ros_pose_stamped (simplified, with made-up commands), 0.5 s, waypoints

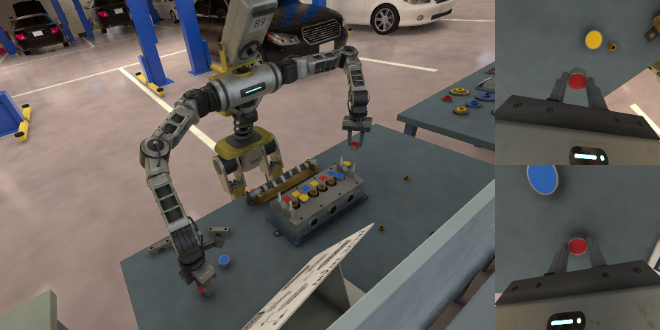R 499 -491 29, 0 0 -100, 96 27 0, 35. L 348 341 93, 1 0 -100, -86 -51 -1, 35. Base. Camera 994 -536 758, -73 38 -57, 54 83 -14
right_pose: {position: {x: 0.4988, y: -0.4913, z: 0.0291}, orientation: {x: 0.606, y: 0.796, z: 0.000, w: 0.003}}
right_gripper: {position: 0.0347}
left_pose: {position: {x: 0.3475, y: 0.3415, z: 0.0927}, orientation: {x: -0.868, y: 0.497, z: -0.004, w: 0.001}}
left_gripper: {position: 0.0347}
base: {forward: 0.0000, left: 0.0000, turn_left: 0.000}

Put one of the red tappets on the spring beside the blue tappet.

right_pose: {position: {x: 0.4988, y: -0.4912, z: 0.0291}, orientation: {x: 0.606, y: 0.796, z: 0.000, w: 0.003}}
right_gripper: {position: 0.0003}
left_pose: {position: {x: 0.3747, y: 0.2762, z: 0.1812}, orientation: {x: -0.868, y: 0.497, z: -0.002, w: 0.001}}
left_gripper: {position: 0.0248}
